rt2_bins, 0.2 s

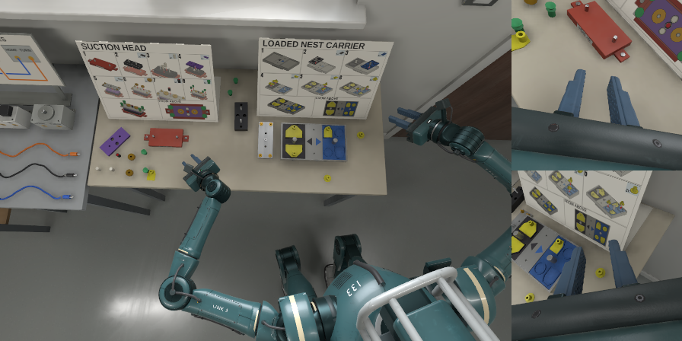R 566 -231 215, 69 40 -61, 51 -86 0, 30. L 590 449 63, 70 43 -57, 53 -85 0, 28. Base. Camera 291 276 1095, 21 -4 -98, -20 -98 0

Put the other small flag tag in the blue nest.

0 128 128 128 128 128 128 186 127 160 124 128 128 158 189 128 128 128
